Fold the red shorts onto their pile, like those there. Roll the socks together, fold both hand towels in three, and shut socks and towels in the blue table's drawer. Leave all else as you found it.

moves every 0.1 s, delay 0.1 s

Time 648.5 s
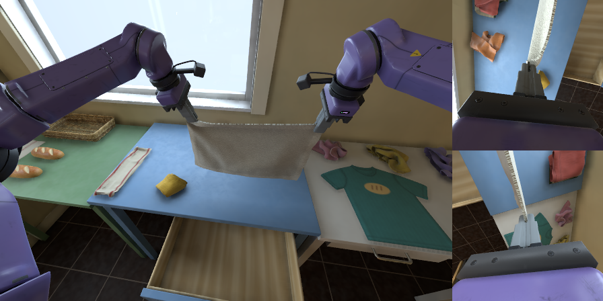C541 R562572350505595531513468594003e600535261 L470572364531591526486532406003e398546292 E509541

R506506529506500499500 L504507529506501496500
R506507529506500499500 L504508529506501496500
R506508529506500499500 L503508530506502496500
R505508529506500499500 L503508530506502496500
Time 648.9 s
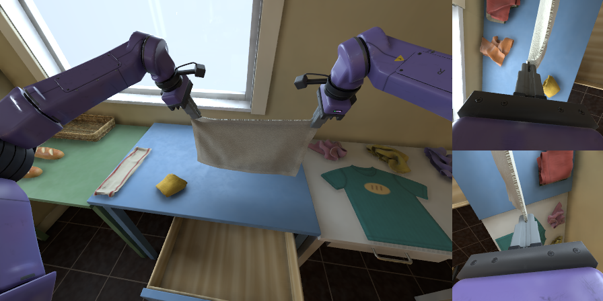C541 R564574359505593536513463592003e598536264 L472574372535589530486537408003e399548294 E509541

R505508529507500499500 L503509530506502496500
R505509529507500499500 L504509529506501495500
R506509529507500499500 L504509529506501495500
R506510529506500499500 L504510528506501496500
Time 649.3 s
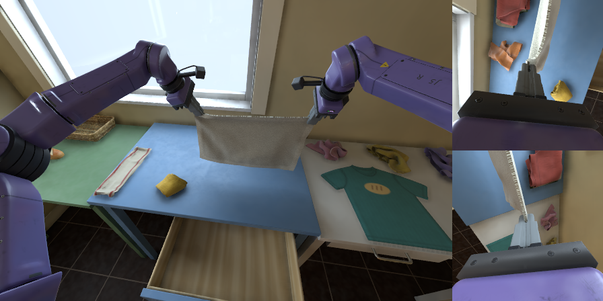C541 R566577368506590543513457589003e596539268 L473577382540585534487543411003e402551297 E509541

R506510529506500499500 L503510529506501496500
R506511529506500499500 L503511528506501496500
R505511528506500499500 L503511528506502496500
R505510526506500499500 L503511527505501496500
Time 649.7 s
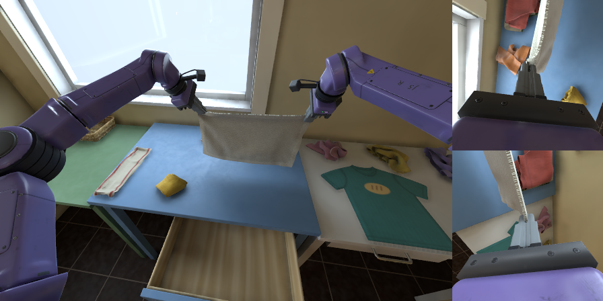C541 R568580378507587548512451586003e593543274 L474580392545580539487549414003e405556301 E509541

R504509524506500499500 L503509525505501496500
R504508520 L503508520504501497500
R503506515504500500500 L501506515504501498500
R502504509 L501504509
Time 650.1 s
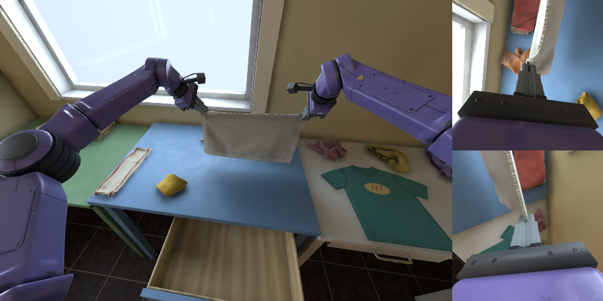C541 R569583385508585553512447584003e591547277 L475583399548577542488553416003e409559304 E509541

R501501504
hold
hold
hold
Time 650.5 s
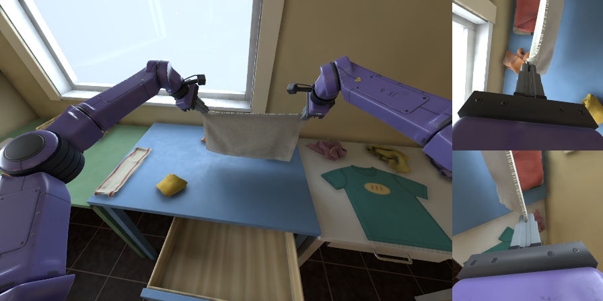C541 R569584387507584554512446583003e591547278 L475584400549576543488554417003e409559305 E509541

hold
L498499500
hold
hold
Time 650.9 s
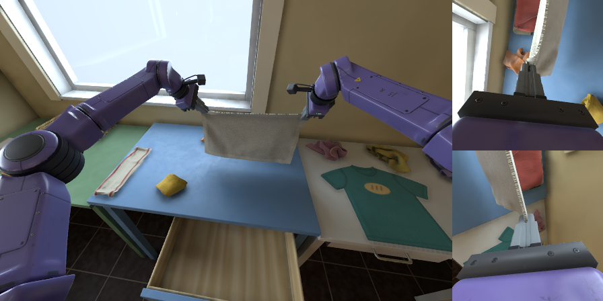C541 R569584387507584554512446583003e591547278 L475584400549576543488554417003e409559304 E509541

hold
hold
hold
hold
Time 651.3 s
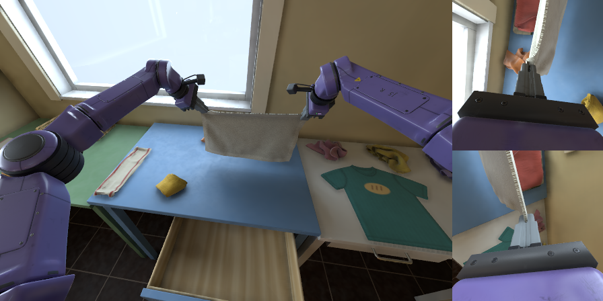C541 R569584387507584554512446583003e591547278 L475584400549576543488554417003e409559304 E509541

R500503499 L499503499
R500507499 L499508499
R500514499 L499514498
R500518498 L499518498
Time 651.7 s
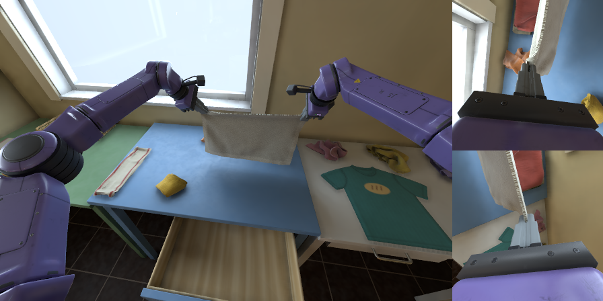C541 R569585386507584554512446583003e591547278 L475585400549576543488554417003e409560304 E509541

R501522496 L500521497
R500523494 L499523495
R500523490 L499523490
R498522486 L498522486
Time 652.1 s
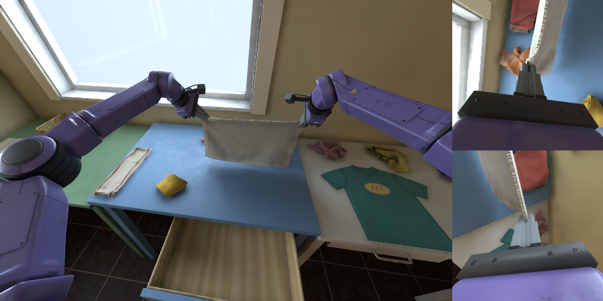C541 R569592385507584554512446583003e593549277 L475592399549576543488554417003e406562304 E509541

R498521482 L497521482
R498520479 L497521479
R498520479 L497520479
R498520479 L497520479
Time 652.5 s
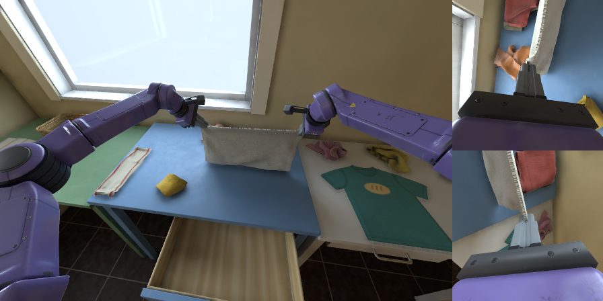C541 R568600379507584554512446583003e600550273 L474600393549576543488554417003e399565301 E509541

R498520480 L498520480
R498520480 L498520480
R498520480 L498520480
R498520480501500500500 L497519480
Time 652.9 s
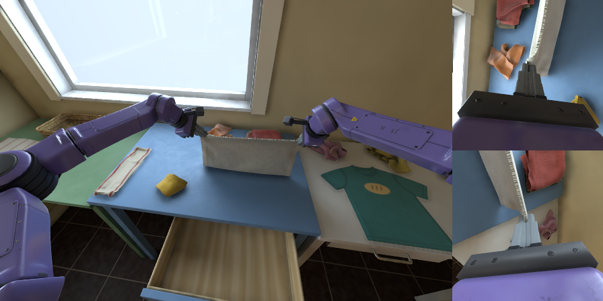C541 R567606373507584554512446583003e604551270 L473606386549576543488554417003e393567298 E509541

R498519480 L497519480501500500500
R498519480 L497519480
R498519480 L497519480
R498519480 L497519480
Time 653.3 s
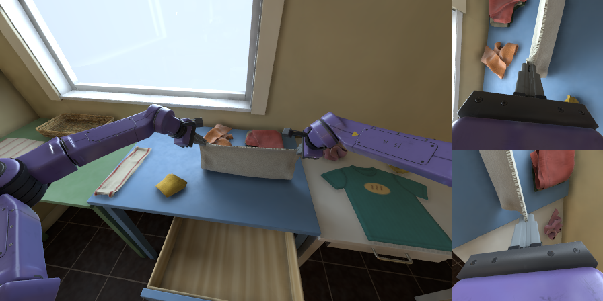C541 R567612367507583555512445583003e607552268 L473611381549576543488555417003e390569295 E509541

R498519480 L498520480
R498519479 L498519480
R498519479 L498519479
R498519479501500499500 L497519479501500500500
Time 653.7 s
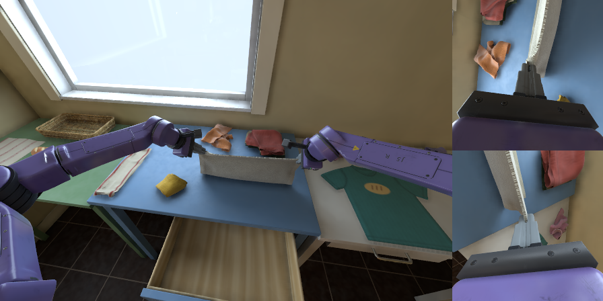C541 R566619360507583555512445583003e611554264 L472618374549576543488555417003e385571291 E509541

R498519479 L497519479
R498519479 L497519480
R498519480 L497519480
R498519480 L498519480
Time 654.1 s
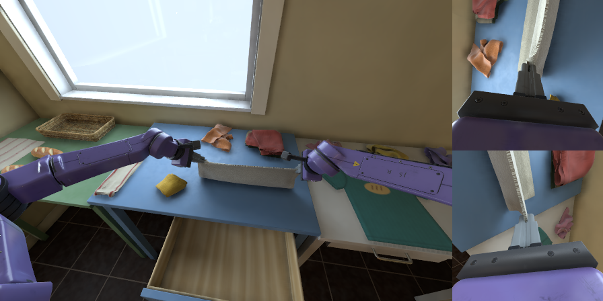C541 R565624354508583556512444582003e613555262 L471625367549575544488556418003e382573288 E509541

R498519480 L498519480
R498519479 L498519480
R498519480 L497519480501500500500
R498519480501500500500 L497519479
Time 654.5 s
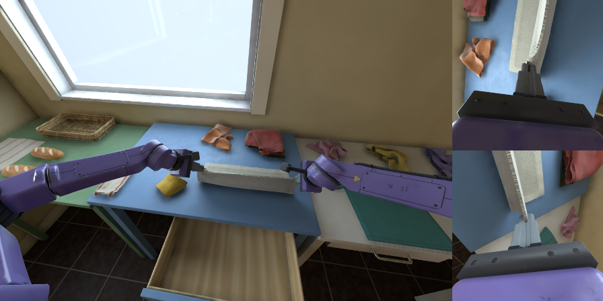C541 R565631347508583555511444582003e615557260 L470631361549575544488556418003e379575285 E509541

R498519480 L497519479
R497519479 L497519480
R498520479 L497519480
R498519479 L498519480501500500500
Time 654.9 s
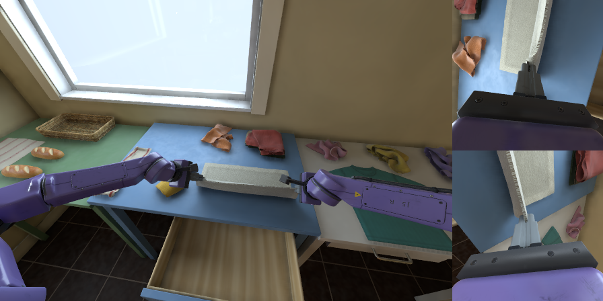C541 R564637341508582556511443582003e617559258 L470637355549575544488556418003e376577282 E509541

R498519480 L498519479
R498519480 L497519479
R498519479501500500500 L497519479
R498518479 L497518479
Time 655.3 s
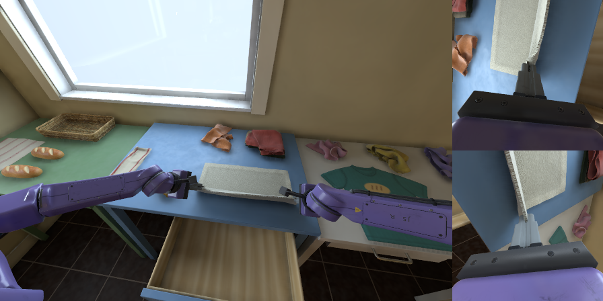C541 R563643334508582556511443582003e619562257 L469643348549574545488557419003e374579279 E509541

R498518478 L497518479
R498517479 L498517479
R498517478 L497517478
R497517478 L497517478
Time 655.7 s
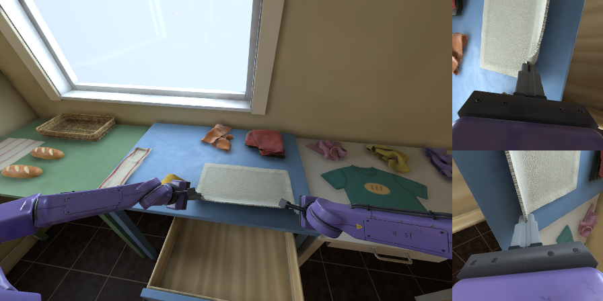C541 R563648328508582557511443581003e620564256 L468648342549574545488557419003e373581276 E509541

R498516479 L497516478
R498514480 L497514481
R498511484 L498511484501500500500
R499509487 L498508488
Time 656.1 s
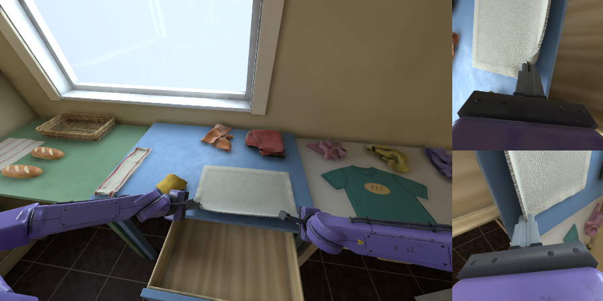C541 R562653322508582557511443581003e621566255 L467653335549574545488557419003e371582273 E509541

L499505492
R500502496
hold
hold
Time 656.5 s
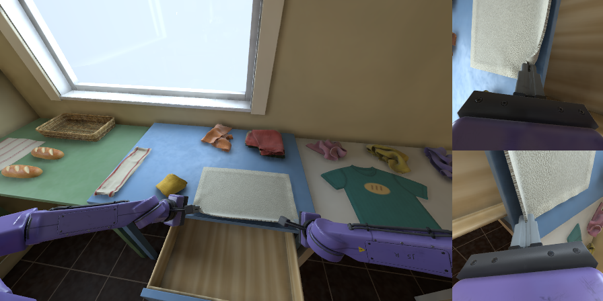C541 R561655319508582557512443581003e621567255 L467654333550574546488558419003e370583272 E509541

hold
R500500500500500500510
R501500502500501500509
R501500503500501500515
R500495503
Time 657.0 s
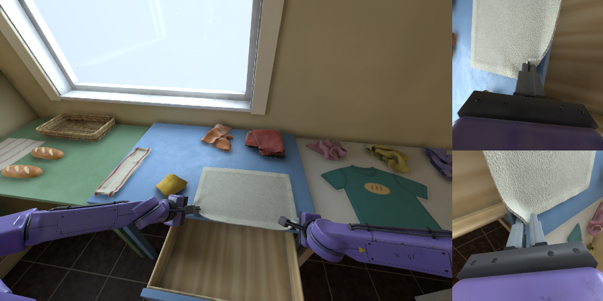C541 R562655320508582557512443581014e621567255 L467654333550574546488558419003e370583272 E509541

R499490501e503498495
R499490500
R499491498500499500506
R499484491
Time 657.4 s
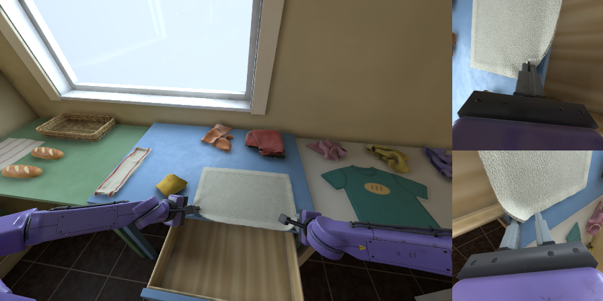C541 R562652320508582557512443581034e622567254 L467654333550574546488558419003e370583272 E509541

R498473485
R497471486499498499500 L500501500500502501500
R496477492497496498500 L499501499500504503500
R496482501495494497500 L499501499500508504500
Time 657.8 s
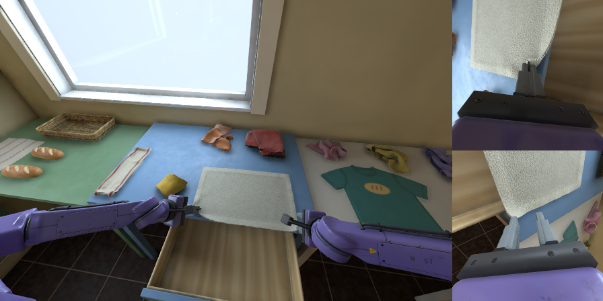C541 R561645316507582556511443581034e623564249 L467654333550574546487558420003e370583272 E509541

R496483506492491496503 L498500500500511506500e500500500
R494481509490489496500 L498500500501514507500
R492479510489487495500 L498499499502516508500
R490478511489486495500 L498499498502517508500
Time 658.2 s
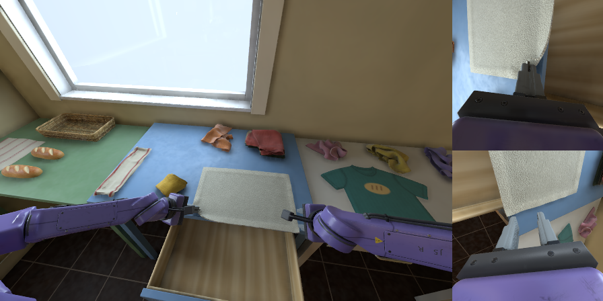C541 R560639317506586550500450587037e622559249 L466654333550577540474557422003e370583272 E509541

R489481512489485495503 L498499499502517508500
R489485513488485495500 L497499499502517508500
R488489513488485495500 L497499499502518508500
R487494514490485496500 L497499498502518509500
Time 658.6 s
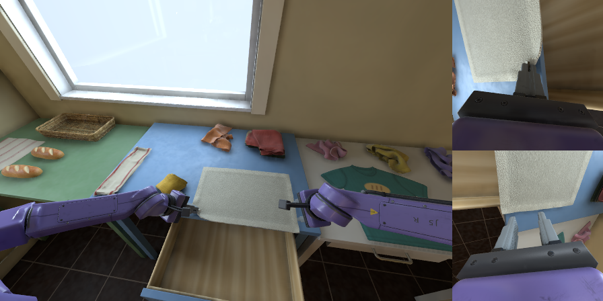C541 R556634321504592539483462591040e617553254 L466654332550580533456556430003e371581273 E509541

R485497515491484496500 L497500499502518509500
R484499516493483497500 L498500499502518508500
R483500518493482498500 L498500499502518508500
R482501518493482498500 L498500498501518507500
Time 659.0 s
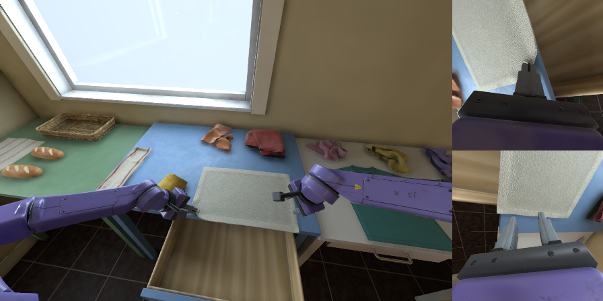C541 R552632326502595531466472590040e611550261 L465654332548584525438553442003e372580275 E509541

R481501519493482498500 L498501498502518506500
R480500520494482498500 L498501499502519505500
R479500521494482498500 L498501499502519504500
R477500521494481498500 L498501499502519504500
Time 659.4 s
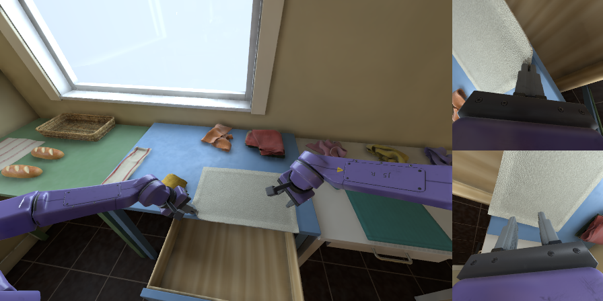C541 R546633331499597524450479584040e606550267 L464654331546587518426549455003e373579277 E509541

R476501522494482498503 L499500499502519504500
R474501522493482498500 L498500499502519504500
R473501523494482498500 L498500499502519504500
R472501524494482498500 L498501499502519505500
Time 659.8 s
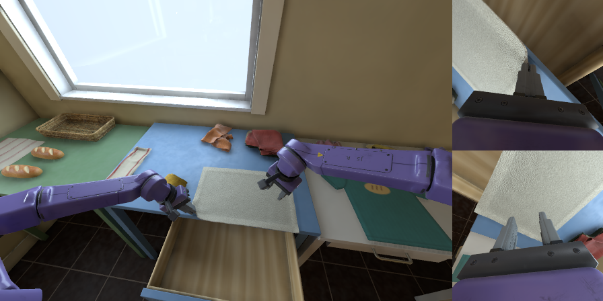C541 R538633339498599515432487572043e596551277 L464654331545589510415546474003e375578279 E509541

R471501525494482498500 L498501499502519505500
R470501526494482497500 L498502500502519505500
R469501526494482498500 L498502500501518504500
R469501525494483498500 L498502500501517504500
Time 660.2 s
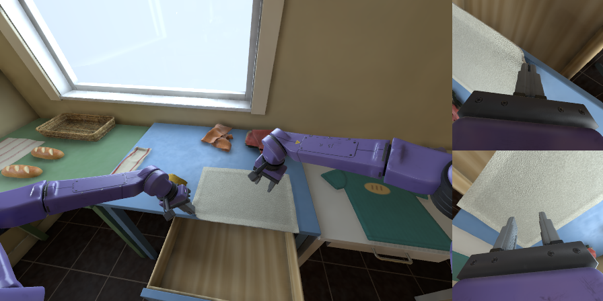C541 R529633347498600508419494558043e583555285 L463655331542591502410542494003e377577283 E509541

R472501524494484498500 L498501500502516504500
R476500520495487498500 L499501500502514503500
R481500515497490499500 L499500500501511503500
R488500509
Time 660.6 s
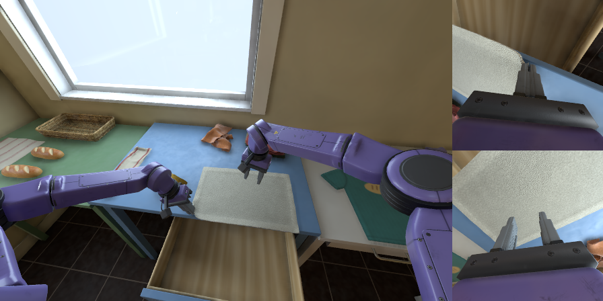C541 R520634354500600501410499543043e570559290 L463655331538592497408539510003e379576285 E509541

R494500504500497500500 L500500499500503501500
R499500502
hold
L500500500
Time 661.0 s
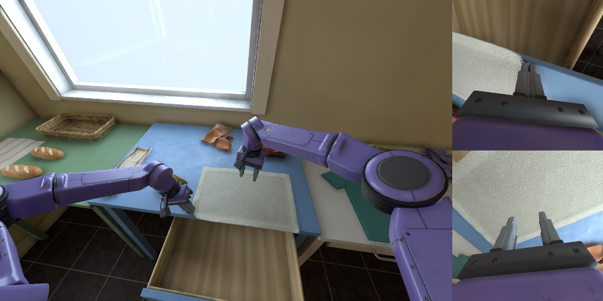C541 R518634356500600500408500540043e568560291 L462655331537593496408537514003e379575285 E509541

hold
L501500500 B500500501
R499500500 L501500498 B502500503
R497499500500499500500 L501500496 B504500505
R495500501 L502500494500501500500 B506500507
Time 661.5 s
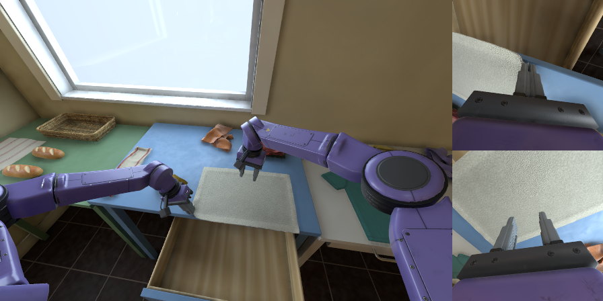C541 R518634356500600500408500540043e567560291 L463655331537593496408537513003e379576286 E509541

R494500502 L503500493 B507500510
R493500501500499500500 L504500491500502500500 B509500512
R493500501500498500500 L506500489501502500500 B511500514
R493500501 L507500487500503500500 B513500516
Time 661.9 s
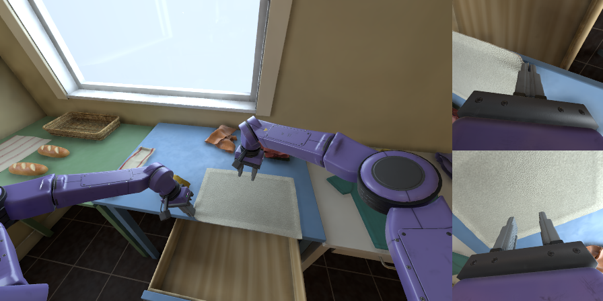C541 R516633357500600500408500539043e566560291 L464655328537593495408538514003e379575285 E509541

R494501501 L510500486500504500500 B514500518
R494500501500499500500 L511500485500504500500 B515500519
R495500501500499500500 L513500484500504500500 B516500520
R495500500 L514500483500504500500 B517500521
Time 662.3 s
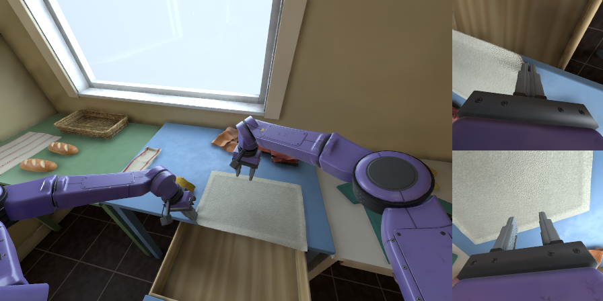C541 R514634357500600500407500537043e564561292 L467655323537593494409537518003e379575286 E509541

R496500500500499500500 L515500483500505500500 B517500522
R497500500 L515500482500505500500 B517500523
R498500500 L515500482500505500500 B517500523
L516499481500505500500 B517500522
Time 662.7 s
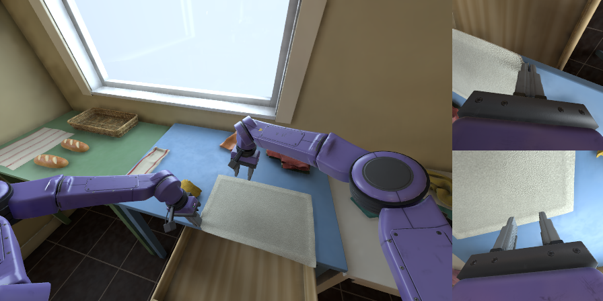C541 R513634357500600500407500536043e563561292 L472655317537593492410537523003e381575287 E509541

R500500500 L516500482500506500500 B517500521
L517500483500506500500 B516500520
R502500500 L516500484500506500500e509503509 B515500519
R503500500 L515499485500505500500 B514500517
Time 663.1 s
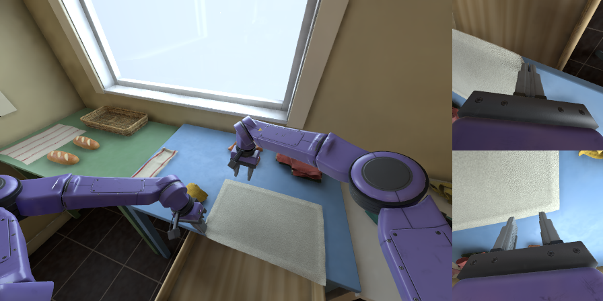C541 R512634357500600500407500536043e563561291 L476655313536593490411537528003e383574289 E509541

R504499499500501500500 L514499486500505500500 B513500516
R505499499 L513500487500505500500 B511500514
R505500499 L513500489500504500500 B509500512
R506500498500501500500 L511500491500504500500 B507500509
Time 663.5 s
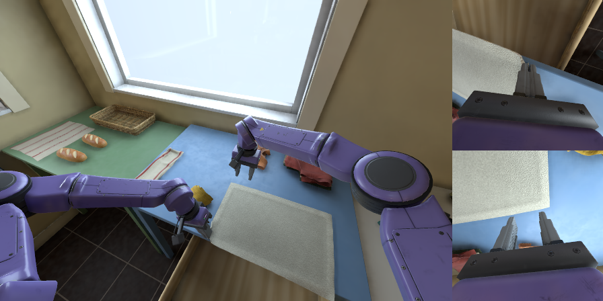C541 R514633357500600500407500537043e564561291 L481655308535593488413537532003e386575292 E509541

R507500498 L510499493 B505500506
R508499498500502500500 L509500495500503500500 B503500504
R508499499 L508500498
R508499499500502500500 L506500499500502500500
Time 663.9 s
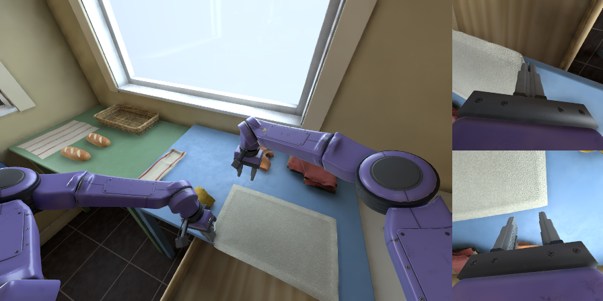C541 R516633356500600500408500538043e566560291 L484655306535593487414537535003e388575295 E509541

R507500498 L505500500501502500500
hold
R503500499
hold
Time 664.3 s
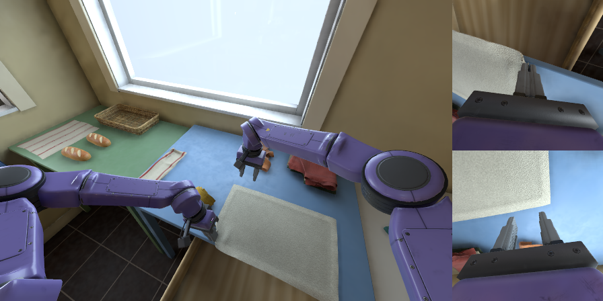C541 R518633356500600500408500539043e568560291 L485655306535593487415537537003e390574296 E509541

hold
hold
R498502500
R495504501
R491508502 L499500499500499500500
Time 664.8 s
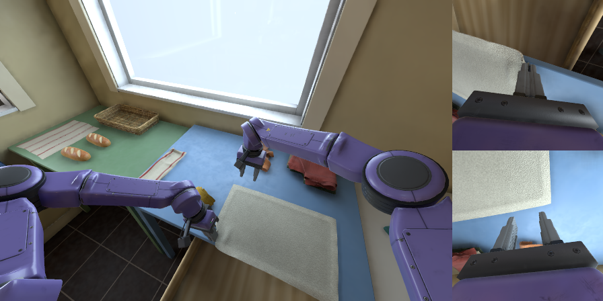C541 R518634356500600500408500539043e567560291 L485655306535593487415537537003e390574296 E509541

R487510503500500499500 L498499499500499501500
R485513503 L497499499
R484515503499500498500 L497499499499499501500
R485516503 L498500499499499501500
